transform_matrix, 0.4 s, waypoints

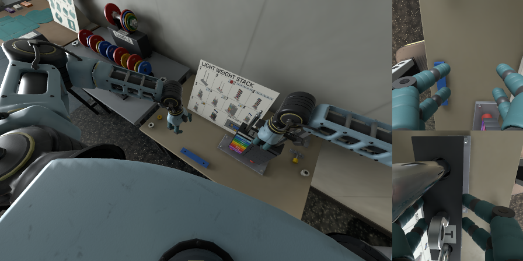R 380 -148 229, 3 -3 -100, -97 24 -4, 43, tips 19 -48 131, 19 11 132, -19 10 132, -19 -49 131. L 362 196 165, 0 -1 -100, 97 -24 0, 58, tips 19 57 131, 19 -17 131, -19 -17 131, -19 58 131. Base. Camera 113 22 715, 42 15 -90, 34 -94 0
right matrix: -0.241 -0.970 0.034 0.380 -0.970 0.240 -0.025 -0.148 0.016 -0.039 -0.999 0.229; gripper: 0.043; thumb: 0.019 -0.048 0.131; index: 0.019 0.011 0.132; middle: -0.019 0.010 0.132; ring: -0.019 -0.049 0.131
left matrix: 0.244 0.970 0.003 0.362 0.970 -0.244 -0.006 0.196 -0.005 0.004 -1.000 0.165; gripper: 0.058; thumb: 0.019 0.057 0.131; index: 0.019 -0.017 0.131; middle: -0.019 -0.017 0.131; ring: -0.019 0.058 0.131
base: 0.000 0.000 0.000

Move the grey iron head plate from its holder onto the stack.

right matrix: -0.241 -0.969 0.046 0.380 -0.970 0.241 -0.011 -0.149 -0.001 -0.048 -0.999 0.223; gripper: 0.028; thumb: 0.020 -0.013 0.126; index: 0.017 -0.032 0.097; middle: -0.020 -0.033 0.098; ring: -0.021 0.001 0.120
left index: 0.019 -0.018 0.131; middle: -0.019 -0.018 0.131
